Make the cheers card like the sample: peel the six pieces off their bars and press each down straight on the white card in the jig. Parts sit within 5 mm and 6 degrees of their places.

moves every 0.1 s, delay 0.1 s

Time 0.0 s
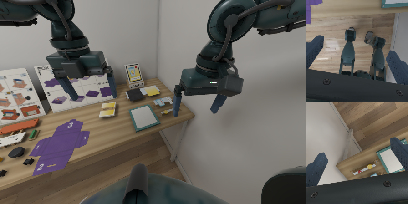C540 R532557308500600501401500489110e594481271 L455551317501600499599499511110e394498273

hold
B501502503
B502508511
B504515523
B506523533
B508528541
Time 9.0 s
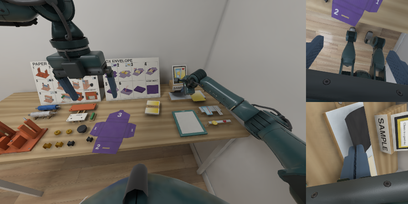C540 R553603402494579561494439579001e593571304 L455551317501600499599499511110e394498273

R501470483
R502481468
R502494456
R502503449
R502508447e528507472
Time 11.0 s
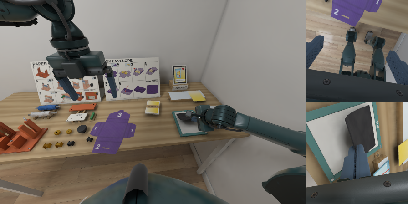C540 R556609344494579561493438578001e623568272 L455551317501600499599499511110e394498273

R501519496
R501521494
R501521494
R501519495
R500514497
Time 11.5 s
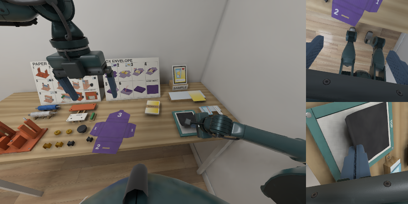C540 R557620342494579561492438578001e624570269 L455551317501600499599499511110e394498273

R500508499
R500504500
hold
hold
R500501500499500500512
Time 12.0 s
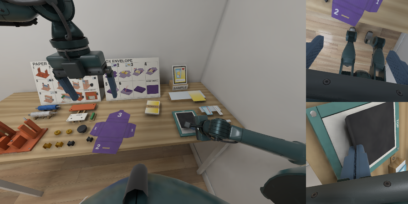C540 R557623341494579562492438578001e623571268 L455551317501600500599499511110e394498273

hold
hold
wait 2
R500501499
R501500496
R501500491
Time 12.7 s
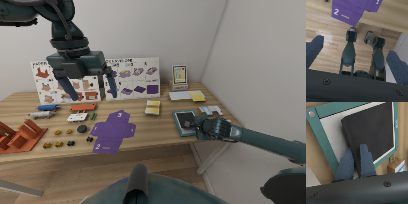C540 R557622342494579562492438578012e623571269 L455551317501600499599499511110e394498273

R501500487
R502500486
R502498488
R501493489
R501491492
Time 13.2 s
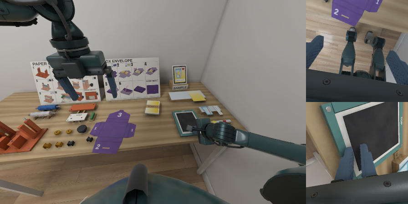C540 R557621335494579561492439579013e625568266 L455551317501600499599499511110e394498273

hold
hold
R500500500
hold
R499495505500500500535
R499488514
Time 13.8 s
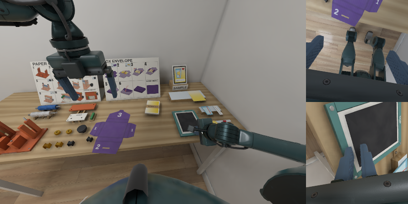C540 R558619334494579561492439579013e626566265 L455551317501600499599499511110e394498273

R497487527
R496492540501499500500
R495497546
R495499545
R495502534
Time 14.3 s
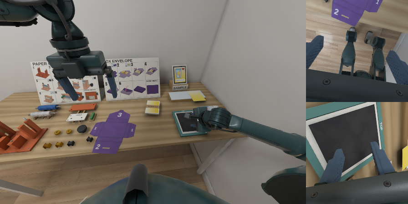C540 R556615347494579561492438578047e621571273 L455551317501600500599499511110e394498273

R497506519
R499510507
R500512502
R500510500
R500505499
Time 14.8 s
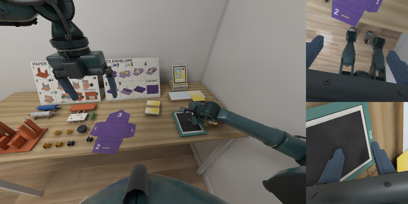C540 R555619360494579561492438578048e616576278 L455551317501600500599499511110e394498273

hold
hold
R500498499
R501492500
R503484502
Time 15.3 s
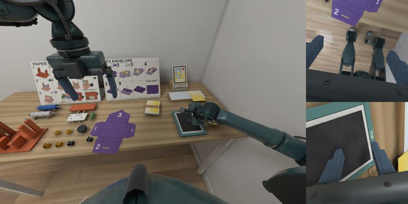C540 R555619360494579562492438578048e616576278 L455551317501600499599499511110e394498273

R508479506
R521482515
R533489525
R540494530
R541495531
